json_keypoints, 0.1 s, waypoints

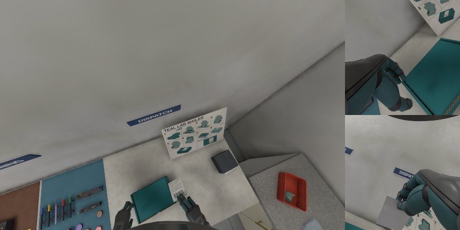R 81 -41 190, 66 55 -52, 50 19 84, 0, tips 16 43 123, 25 52 125, 7 53 125, -11 43 56. L 4 212 141, 0 0 -100, -99 -13 0, 44, tips 15 -17 125, 23 -76 125, 6 -76 125, -10 -41 66. Base. Head 0 66. Camera 220 0 902, 41 0 -91, 0 -100 0
{"right": {"points": [2.5, -106.8, 252.1, 76.3, -42.8, 181.8, 86.4, -39.0, 198.6], "thumb": [15.6, 43.5, 123.1], "index": [24.7, 51.9, 125.2], "middle": [7.0, 53.0, 124.7], "ring": [-10.7, 43.2, 55.7]}, "left": {"points": [4.7, 212.3, 261.2, -27.6, 207.8, 141.4, 35.9, 215.9, 141.1], "thumb": [15.0, -17.2, 124.6], "index": [23.3, -76.0, 125.1], "middle": [6.2, -76.3, 125.4], "ring": [-10.1, -40.5, 65.9]}, "base": [0.0, 0.0, 0.000], "head": [0.000, 1.151]}

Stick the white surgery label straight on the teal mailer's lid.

{"right": {"points": [-22.3, -57.0, 242.0, 54.4, 6.0, 173.9, 63.7, 10.2, 191.1], "thumb": [21.4, 74.5, 105.2], "index": [18.7, 32.9, 115.2], "middle": [4.5, 36.2, 114.6], "ring": [-10.8, 43.2, 55.7]}, "left": {"points": [4.6, 212.5, 262.3, -27.3, 208.0, 142.4, 35.4, 215.9, 142.1], "thumb": [14.7, -17.4, 123.8], "index": [23.4, -75.9, 125.2], "middle": [6.3, -75.8, 124.7], "ring": [-10.0, -40.5, 65.5]}, "head": [0.004, 1.152]}
